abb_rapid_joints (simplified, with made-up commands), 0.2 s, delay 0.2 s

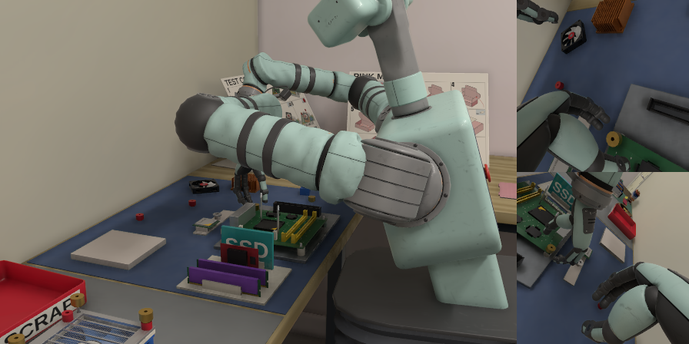R joints 67 90 -31 106 144 -85 -11, 508 -280 131, 0 -1 -100, 34 94 -1, 25, tips 12 20 104, 20 58 106, 5 58 106. L joints 120 18 -81 91 112 -91 97, 434 -148 49, -30 17 -94, -81 47 35, 45, tips 13 -10 105, 20 -68 105, 6 -69 105. Torso joints 115. Base. Camera 82 979 449, 28 -92 -27, -96 -29 0
T_ROB_R: MoveAbsJ [66.6,90.1,-31.2,106.3,144.1,-85.3,-10.9], v10, fine, tool0;
T_ROB_R: g_MoveTo 25.3;
T_ROB_R: Set_thumb [12.3,20.0,104.2];
T_ROB_R: Set_index [20.3,57.9,105.7];
T_ROB_R: Set_middle [5.4,58.0,105.7];
T_ROB_L: MoveAbsJ [119.5,18.2,-81.0,91.0,111.5,-91.1,97.4], v10, fine, tool0;
T_ROB_L: g_MoveTo 45.5;
T_ROB_L: Set_thumb [13.2,-10.1,104.7];
T_ROB_L: Set_index [20.0,-67.7,105.0];
T_ROB_L: Set_middle [5.8,-68.6,105.3];
Set_torso [115.2];
Set_base [0.0,0.0,0.0];

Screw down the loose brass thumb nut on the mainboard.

T_ROB_R: MoveAbsJ [66.5,90.2,-31.2,106.4,144.1,-85.3,-11.0], v10, fine, tool0;
T_ROB_R: g_MoveTo 25.6;
T_ROB_R: Set_index [20.3,58.4,105.7];
T_ROB_R: Set_middle [5.4,57.2,105.7];
T_ROB_L: MoveAbsJ [124.0,18.0,-86.1,97.2,104.2,-90.5,116.2], v150, fine, tool0;
T_ROB_L: g_MoveTo 26.8;
T_ROB_L: Set_thumb [12.2,-18.1,104.7];
T_ROB_L: Set_index [20.0,-61.1,105.1];
T_ROB_L: Set_middle [5.8,-61.7,104.8];
